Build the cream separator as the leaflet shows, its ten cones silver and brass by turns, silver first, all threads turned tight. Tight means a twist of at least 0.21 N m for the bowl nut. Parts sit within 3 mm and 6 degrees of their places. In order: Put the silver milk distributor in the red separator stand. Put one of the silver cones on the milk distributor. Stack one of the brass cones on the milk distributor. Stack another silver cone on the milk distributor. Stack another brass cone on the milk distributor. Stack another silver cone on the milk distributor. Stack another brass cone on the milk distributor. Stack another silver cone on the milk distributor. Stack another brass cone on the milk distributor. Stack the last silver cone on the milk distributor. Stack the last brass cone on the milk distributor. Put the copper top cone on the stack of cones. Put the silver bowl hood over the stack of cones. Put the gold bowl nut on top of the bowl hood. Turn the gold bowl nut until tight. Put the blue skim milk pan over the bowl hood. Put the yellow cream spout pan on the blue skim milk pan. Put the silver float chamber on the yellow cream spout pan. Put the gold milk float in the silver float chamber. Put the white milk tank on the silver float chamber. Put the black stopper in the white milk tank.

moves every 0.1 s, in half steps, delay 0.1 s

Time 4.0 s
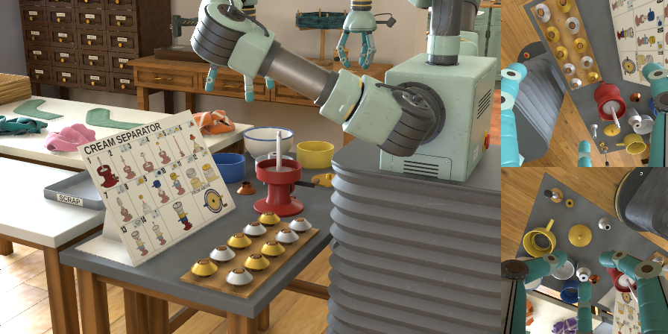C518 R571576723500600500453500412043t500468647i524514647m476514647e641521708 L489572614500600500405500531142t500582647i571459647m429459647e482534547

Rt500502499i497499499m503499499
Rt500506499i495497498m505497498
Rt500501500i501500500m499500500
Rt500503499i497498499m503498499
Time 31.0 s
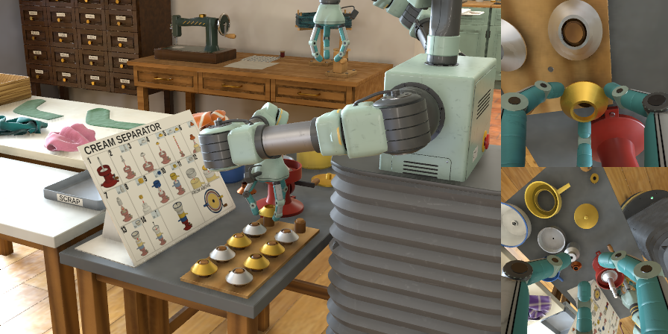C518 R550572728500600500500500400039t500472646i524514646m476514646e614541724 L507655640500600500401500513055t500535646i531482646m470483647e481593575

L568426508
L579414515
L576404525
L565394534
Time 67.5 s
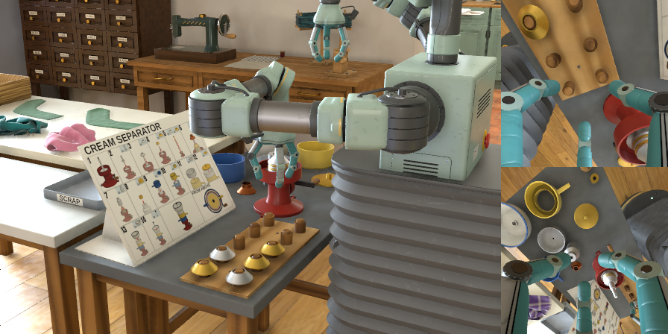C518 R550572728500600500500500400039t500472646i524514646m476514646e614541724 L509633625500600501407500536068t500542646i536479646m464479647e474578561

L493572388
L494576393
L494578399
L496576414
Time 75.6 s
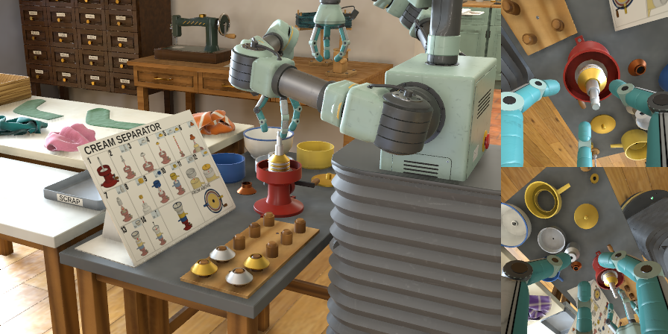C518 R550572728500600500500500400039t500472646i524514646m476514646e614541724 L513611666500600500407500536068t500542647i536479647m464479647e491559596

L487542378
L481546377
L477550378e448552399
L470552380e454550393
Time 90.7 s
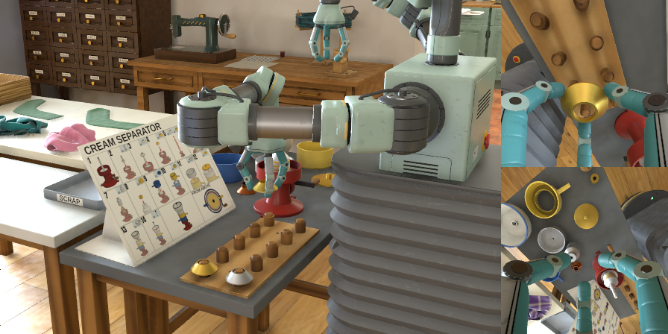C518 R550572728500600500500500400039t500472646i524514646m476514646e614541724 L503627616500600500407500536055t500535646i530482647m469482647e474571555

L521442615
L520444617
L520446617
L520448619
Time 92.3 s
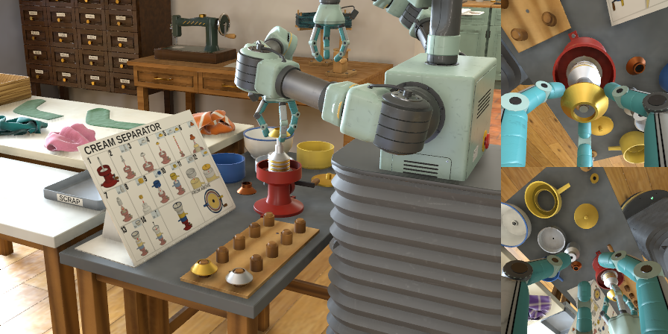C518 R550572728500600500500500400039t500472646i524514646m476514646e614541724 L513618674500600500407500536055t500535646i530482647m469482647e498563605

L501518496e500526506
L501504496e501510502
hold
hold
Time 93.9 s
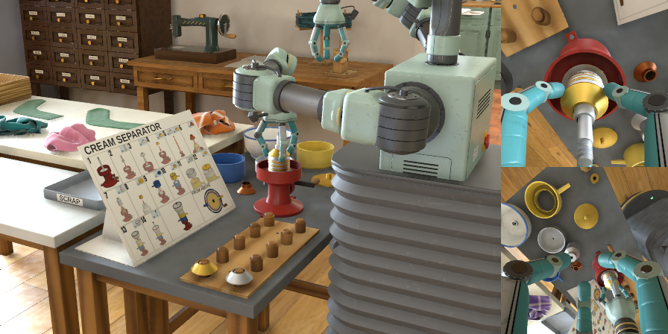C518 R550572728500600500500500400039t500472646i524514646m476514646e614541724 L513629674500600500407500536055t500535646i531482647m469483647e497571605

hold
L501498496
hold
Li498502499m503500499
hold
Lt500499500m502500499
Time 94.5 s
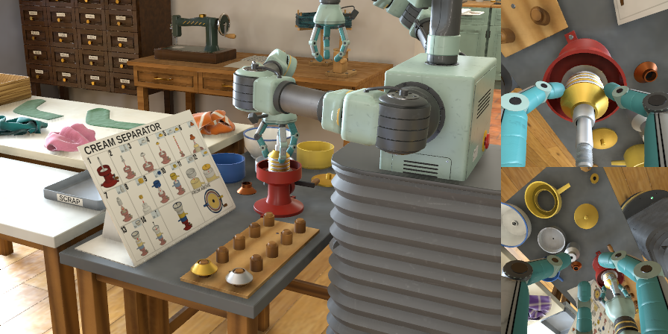C518 R550572728500600500500500400039t500472646i524514646m476514646e614541724 L513630674500600500407500536055t500535646i531482647m469482646e497571605

Li499500500m500501500
Lt500501500i500499500m499501500
Lt500502500i502498500m498500500
Lt500504500i503498500m497499500
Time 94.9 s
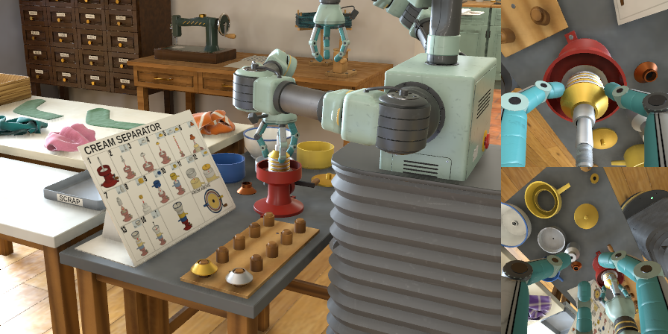C518 R550572728500600500500500400039t500472646i524514646m476514646e614541724 L513630674500600500407500536056t500536647i531482647m468482646e497571605

Lt500505500i504498500m496498500
Li504498500m496497500
Lt500503500m497498500
hold
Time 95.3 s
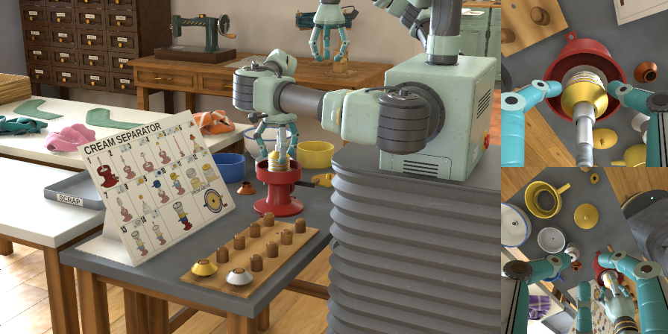C518 R550572728500600500500500400039t500472646i524514646m476514646e614541724 L513630674500600500407500536066t500541647i535479647m464480646e497571605

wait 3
L501494498
L501478498
L501458496
L501432496
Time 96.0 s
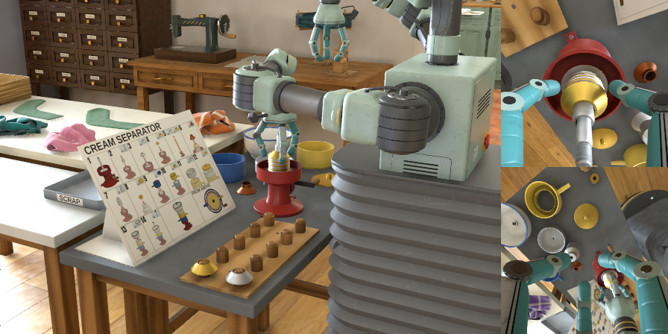C518 R550572728500600500500500400039t500472646i524514646m476514646e614541724 L513628674500600500407500536068t500542647i536479646m464479646e497569605

L501412496
L502412494
L503424490500502500500
L499450473500504500500
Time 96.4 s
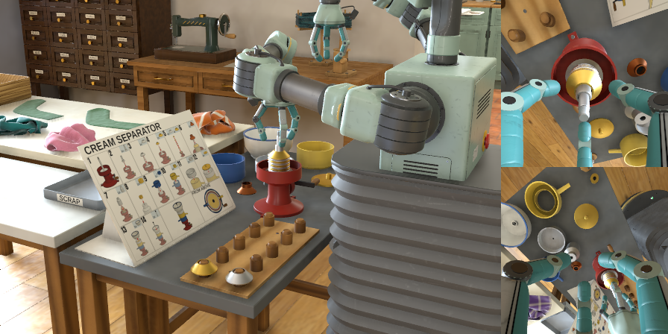C518 R550572728500600500500500400039t500472646i524514646m476514646e614541724 L513615674500600500407500536068t500542647i536479646m464479646e498559604

L492470452500506500500
L484490421500510500500
L480502397500514500500
L477514378500518500500e432518399
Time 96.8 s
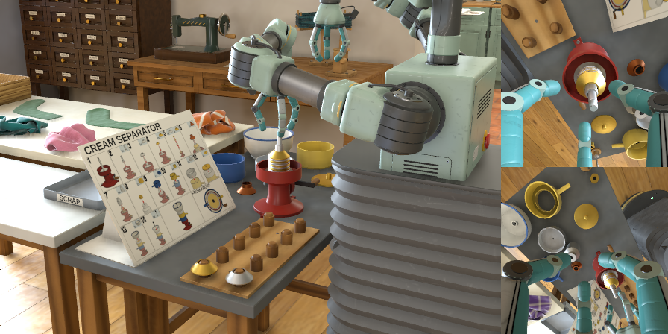C518 R550572728500600500500500400039t500472646i524514646m476514646e614541724 L511610665500600500408500540068t500542647i536479646m464479646e491557594

L475522369500518500500e434526391
L476528367498518499500e440528385
L476530367498518499500e449524383
L476534367498520499500e458526385
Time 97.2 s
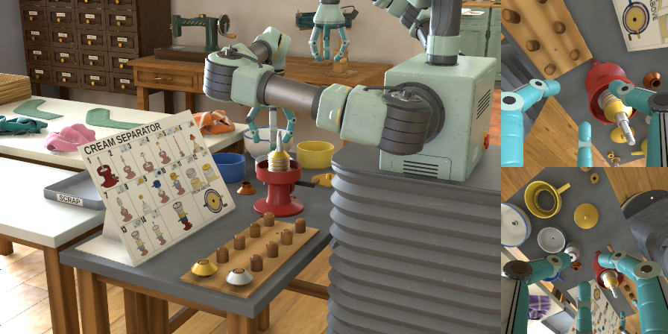C518 R550572728500600500500500400039t500472646i524514646m476514646e614541724 L506614643500600501413499549068t500542647i536479646m464479646e479561575

L475536369498520499500
L475538369500518500500
L475540369500518500500
L475542369500518500500
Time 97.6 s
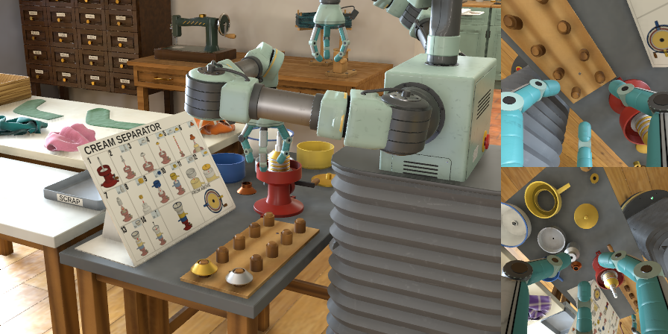C518 R550572728500600500500500400039t500472646i524514646m476514646e614541724 L501621621500600501419499559068t500542647i536479646m464479646e474566553

L476546372498518499500
L476548373498518499500
L475550375498518499500
L475554375500520500500
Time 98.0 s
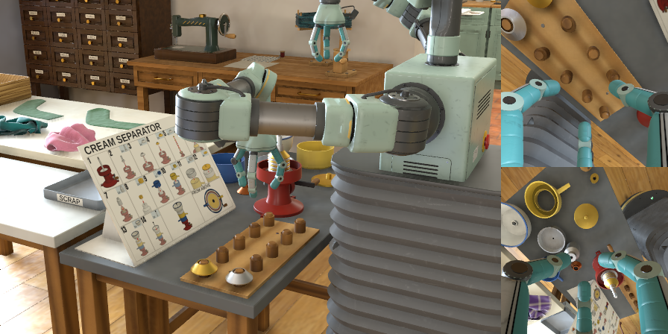C518 R550572728500600500500500400039t500472646i524514646m476514646e614541724 L496629599500600500426500567068t500542647i536479646m464479646e474570529

L477558378500520500500
L478564380500518500500
L480570383500518500500
L480576391500518500500
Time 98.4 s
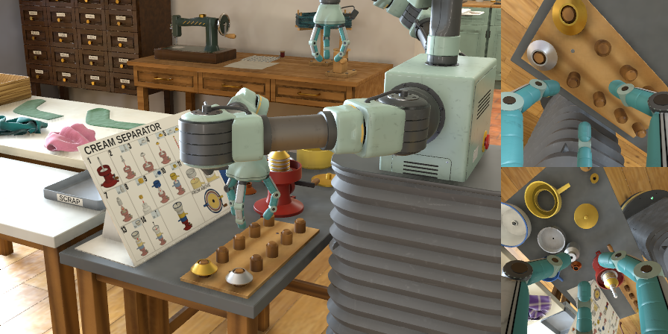C518 R550572728500600500500500400039t500472646i524514646m476514646e614541724 L492640578500600501434500575068t500542647i536479646m464479646e480575506

L482582404499518502500
L488582428498516501500
L492576454498512501500
L496562476
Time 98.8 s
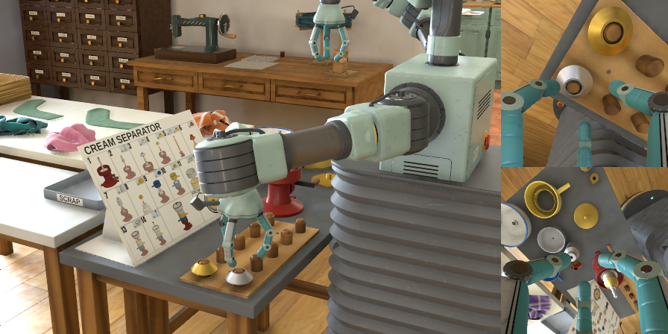C518 R550572727500600500500500400039t500472646i524514646m476514646e614541724 L488654563500600500443500582068t500542647i536479646m464479646e487581494

L498548491
L501528496
hold
L502502499502500501500
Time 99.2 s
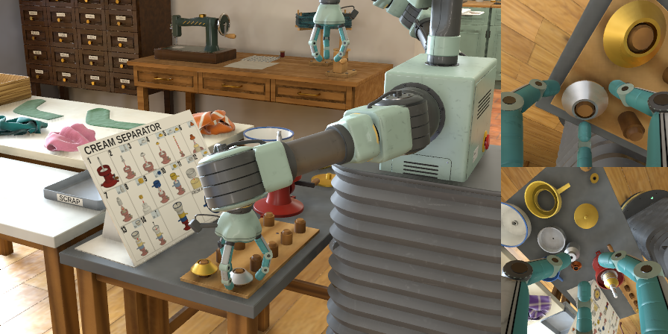C518 R550572728500600500500500400039t500472646i524514646m476514646e614541724 L488662561500600500444500583068t500542647i536479646m464479646e487584493

hold
L502498501
hold
hold
hold
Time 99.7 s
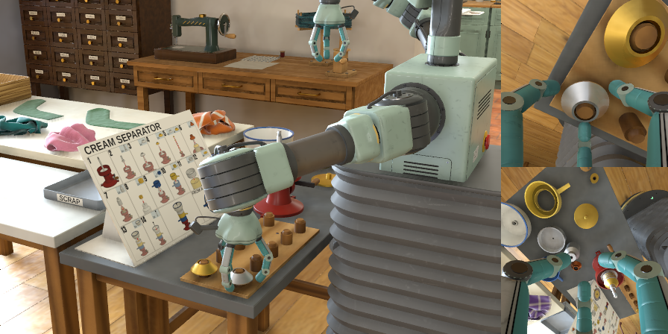C518 R550572727500600500500500400039t500472646i524514646m476514646e614541724 L488662561500600500444499583068t500542647i536479646m464479646e488584493

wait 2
Lt500495500i496503500m507504500
Lm509505500
Lt500495500m504502500
Lt500495500i496502500m504502500
Lt500499500i496502500m500500501
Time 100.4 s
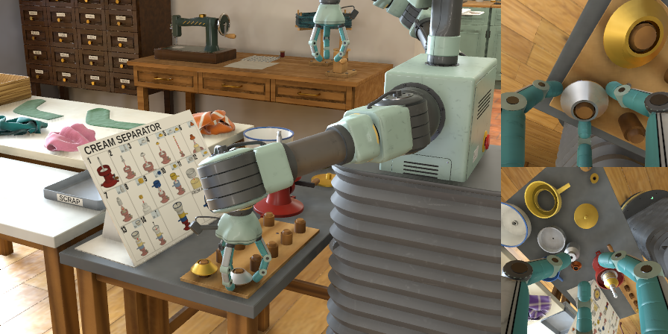C518 R550572727500600500500500400039t500472646i524514646m476514646e614541724 L488662561500600500444499583057t500537647i533481647m470483646e488584493

Lt500499500i498501500m502501500
L502498501t500498499i497502499m503502499
Li498501499
L500490500
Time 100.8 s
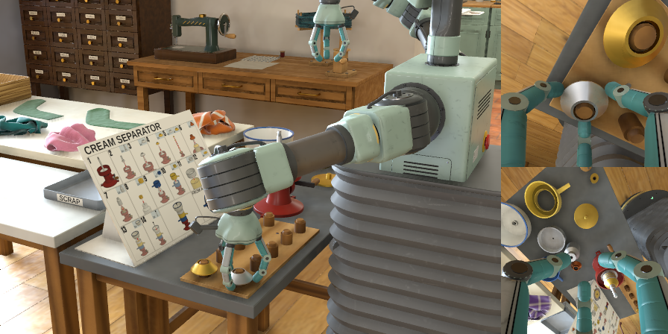C518 R550572727500600500500500400039t500472646i524514646m476514646e614541724 L488662561500600500444499583056t500536646i532482647m470483647e488584493

L501474498
L501458504
L505448512
L510442534
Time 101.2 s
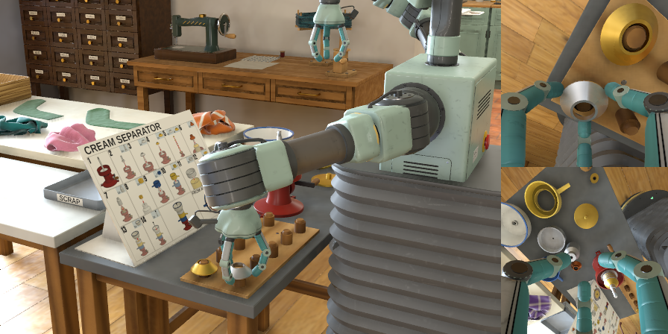C518 R550572727500600500500500400039t500472646i524514646m476514646e614541724 L488657562500600500444499583056t500536646i532482646m470483647e487582493

L515436560
L519432584
L522432603e445468614
L526432612
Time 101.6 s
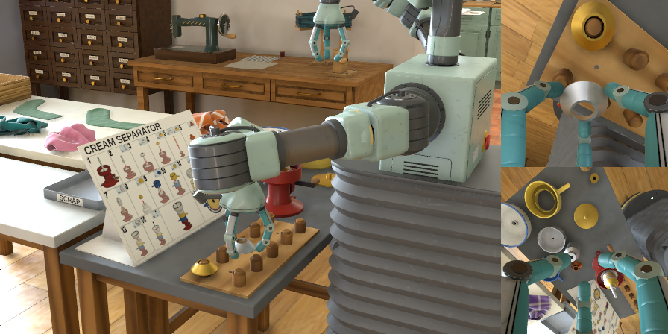C518 R550572727500600500500500400039t500472646i524514646m476514646e614541724 L491646575500600500444499583056t500536646i532482646m470483647e480578506

L527434617
L527436617
L527438617
L526440619
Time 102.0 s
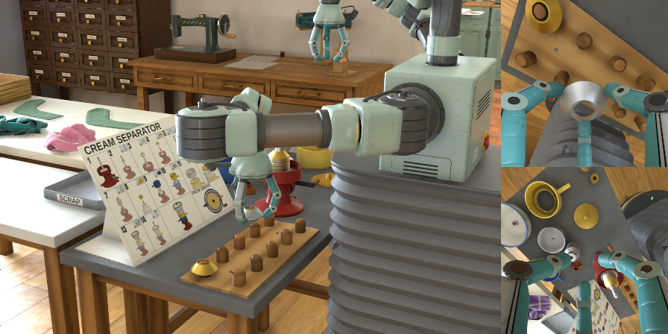C518 R550572728500600500500500400039t500472646i524514646m476514646e614541724 L495635595499600500444500583056t500536646i532482646m470483647e474572528

L528442619
L528442621
L528444621
L528444621
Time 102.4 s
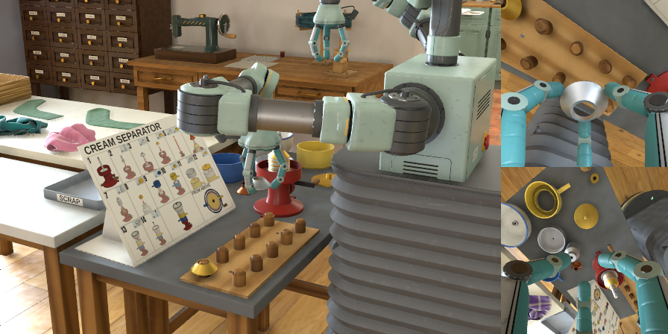C518 R550572728500600500500500400039t500472646i524514646m476514646e614541724 L500626617500600500444500583056t500536646i532482646m470483647e473566552

L528446621
L528448619
L528448621
L528450621
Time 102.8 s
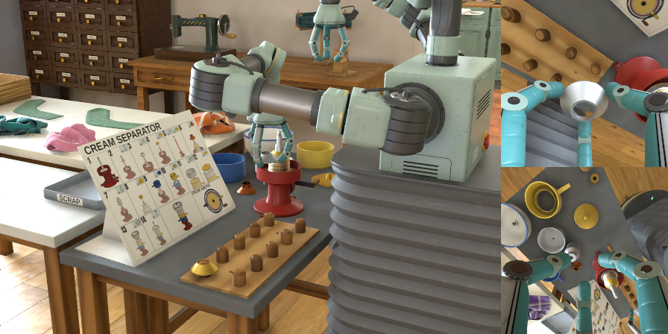C518 R550572728500600500500500400039t500472646i524514646m476514646e614541724 L505617638500600500444500583056t500536646i532482646m470483647e479560573

L527452623
L526456621
L526460619
L525468608
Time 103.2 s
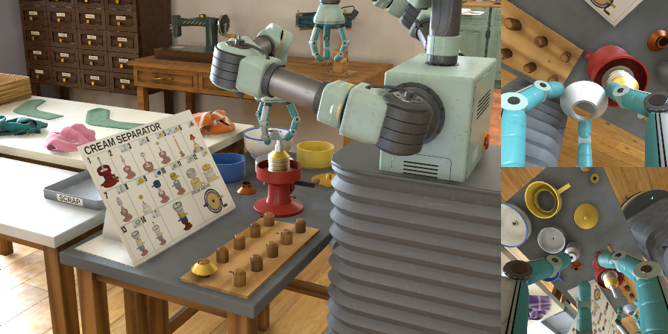C518 R550572728500600500500500400039t500472646i524514646m476514646e614541724 L510610660500600499444500583056t500536646i532482646m470483647e490554592

L521478593
L515496566
L510516540
L506540518
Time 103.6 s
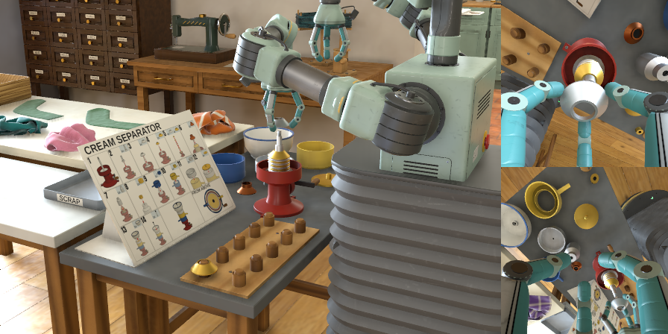C518 R550572728500600500500500400039t500472646i524514646m476514646e614541724 L513609673500600500444500583056t500536646i532482646m470483647e500553604

L500560506
L500566500
L501560498
L503540497e497538505
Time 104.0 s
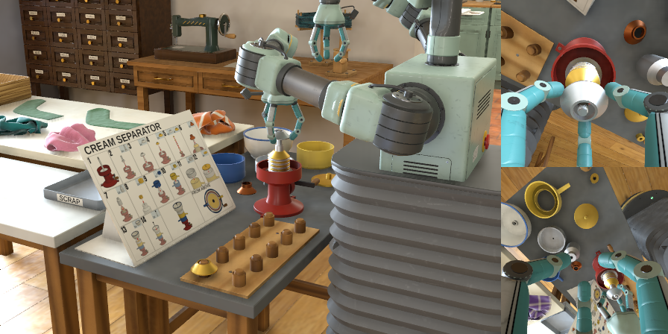C518 R550572728500600500500500400039t500472646i524514646m476514646e614541724 L513619674500600500444500583056t500536646i532482646m470483647e499560605

L503520497
hold
hold
hold
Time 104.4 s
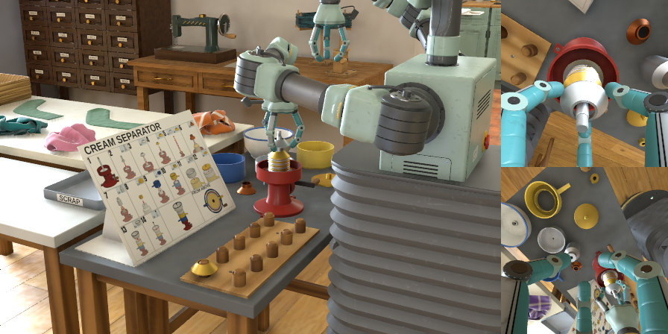C518 R550572728500600500500500400039t500472646i524514646m476514646e614541724 L513622675500600500444500583056t500536646i532482646m470483647e498563605

hold
hold
L502496494
hold
L500496494
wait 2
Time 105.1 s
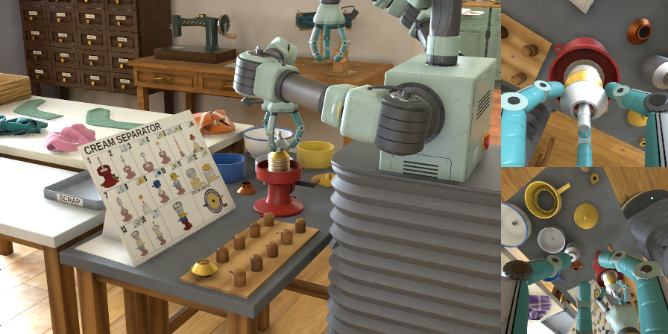C518 R550572728500600500500500400039t500472646i524514646m476514646e614541724 L513622674500600500444500583056t500536646i532482646m470483647e498563605

hold
L503504497
L503512497
L503522497
L503526497
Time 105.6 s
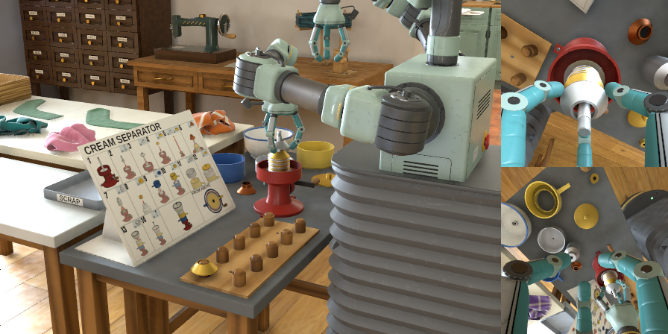C518 R550572728500600500500500400039t500472646i524514646m476514646e614541724 L513624674500600500444500583056t500536646i532482646m470483647e498564605

L503522497
L501516498500500500500
L501508498
hold
